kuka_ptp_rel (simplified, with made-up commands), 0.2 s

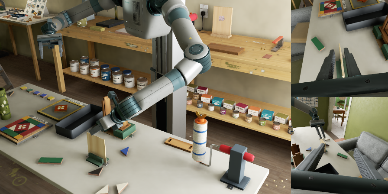R joints 51 53 -63 117 -81 25 -33, 592 -64 377, 32 90 -29, 94 -33 0, 83. L joints 42 65 -64 78 131 -52 89, 601 399 157, 26 -72 -64, -95 -31 -4, 26. Torso joints 887. Base. Camera 1081 1498 880, -51 -74 -44, -82 57 -3

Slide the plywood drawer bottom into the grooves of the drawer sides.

R: PTP_REL {A1 0.01, A2 0.03, A3 -0.02, A4 0.06, A5 -0.06, A6 -0.03, A7 0.06}
L: PTP_REL {A1 -1.02, A2 -1.42, A3 0.26, A4 -1.83, A5 0.07, A6 0.19, A7 -1.48}
